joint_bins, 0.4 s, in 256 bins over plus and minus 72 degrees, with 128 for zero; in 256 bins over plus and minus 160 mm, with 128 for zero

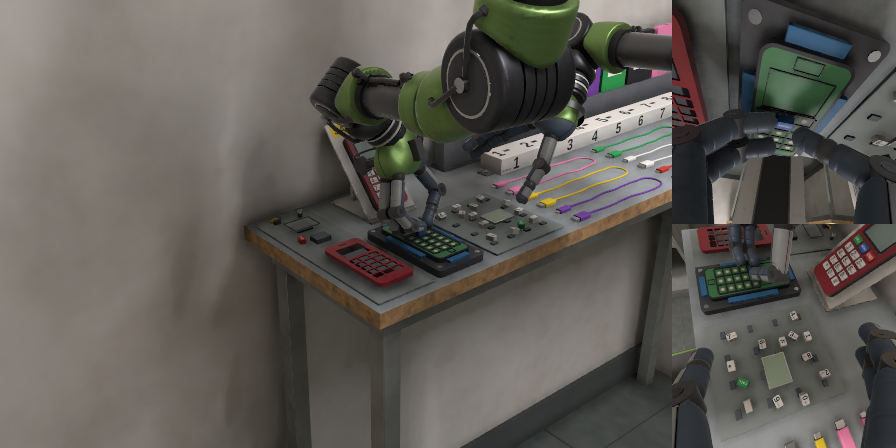R joints 3 -7 92 44 -110 -2, 414 -76 82, 31 65 -69, 95 -27 18, 126, tips 0 -75 146, 12 74 147, -12 74 147. L joints -9 7 73 44 -89 113, 417 79 26, -40 -4 -92, 16 -99 -2, 12, tips 0 15 130, 12 -15 131, -12 -13 130. Torso joints 775. Base. Camera -349 811 534, 72 -54 -42, -61 -79 -3

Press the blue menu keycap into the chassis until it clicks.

128 128 128 128 128 128 255 128 128 128 128 128 128 128 128 128 128 126 133 127 127 129 77 128 139 127 128 117 128 128 117 128 128 128 128 128
